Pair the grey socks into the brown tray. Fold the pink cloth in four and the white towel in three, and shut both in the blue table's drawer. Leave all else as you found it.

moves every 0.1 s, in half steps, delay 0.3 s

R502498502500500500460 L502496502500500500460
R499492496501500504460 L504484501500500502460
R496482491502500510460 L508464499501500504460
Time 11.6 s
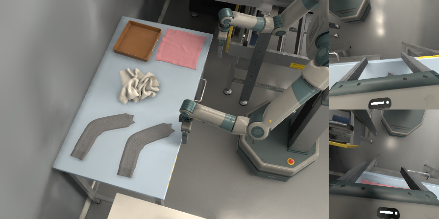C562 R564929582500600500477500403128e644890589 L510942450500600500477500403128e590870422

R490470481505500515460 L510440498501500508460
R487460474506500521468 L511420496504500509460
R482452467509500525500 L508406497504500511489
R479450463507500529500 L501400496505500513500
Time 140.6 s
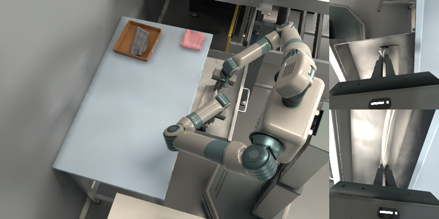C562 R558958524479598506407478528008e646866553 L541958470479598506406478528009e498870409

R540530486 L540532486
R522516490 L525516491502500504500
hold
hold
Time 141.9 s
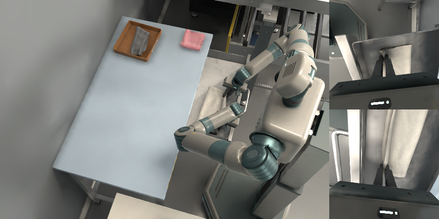C562 R569968520474596508408473528015e655867550 L553968466474596508408473528011e506878411

R501496497502500499500
R501474497500500496500 L499482498
R503444497498500490500 L499460498
R503404497495500485500e480454533 L497430499
R507372497493500479500e475440542 L496406500
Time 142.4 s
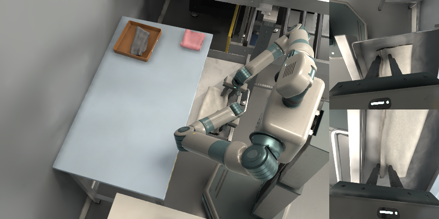C562 R569968521473596508408472528032e655867550 L553968466474596508408473528032e506878411

R505352498494500476500e468436545 L492392501
R505344502493496475500 L493386499
R488358523495482474500 L489392494e467446515
R468378551497466475500 L485404487e467448508
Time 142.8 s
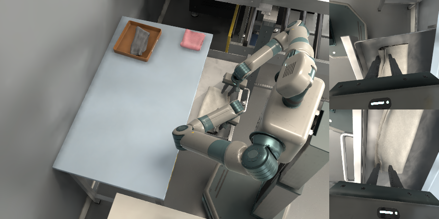C562 R570954521481598506406480528032e652859556 L552958466474596508408473528032e502873412

R443412583502448479500 L480424480
R427442605502438484500 L478444475
R416466616503430488500 L477458473
R413476623504428489500 L479466472
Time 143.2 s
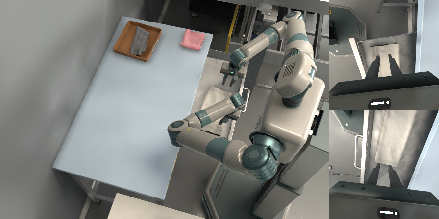C562 R568935524492600503403491522032e648852560 L551943466474596508408473528032e499867414

R411480623505426491500 L479468472
R412482625506426493500 L479470472
R412482625506426493500 L479470472
R412482625506424493500 L478470470
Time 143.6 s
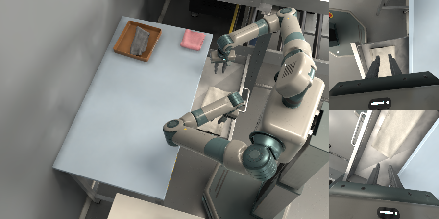C562 R556928540499600502401499488032e638850563 L547936463474596508408473528032e494863412

R412482625506424493500 L478470470
R410484626507424492500 L478470470
R410484628507426492500 L476470471
R412484627507426492500 L475468469e468460483
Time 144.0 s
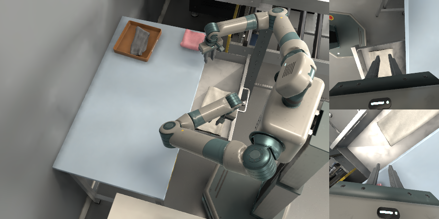C562 R541925562502600504416504447032e623849564 L543931458474596508408473528032e489859408

R422490614508432494500 L458466451e452434471
R433498596508442494500 L438462429e435422444
R453508567506458495500 L428466418
R470512540505472498500 L431470419
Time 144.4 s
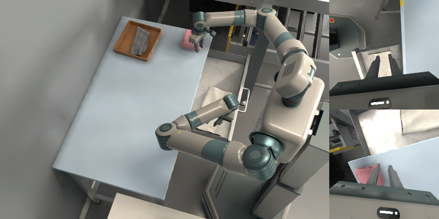C562 R527923582504600507443508418032e607848563 L540926454474596508408473528032e484854404

R487510519505484498500 L451480439500500500500
R497506508
hold
hold
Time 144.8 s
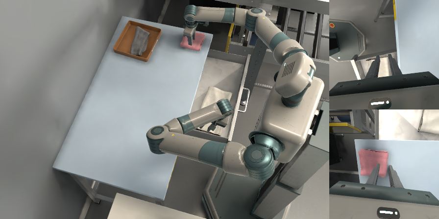C562 R519924593504599510463511408032e598848561 L529921443474596508408473528032e475845392

hold
hold
hold
hold
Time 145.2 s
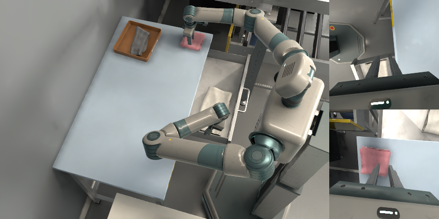C562 R519925594505599512465512407032e598848561 L527920440474596508408472528032e474845390

R500496496 L501498497
R500494496
hold
hold
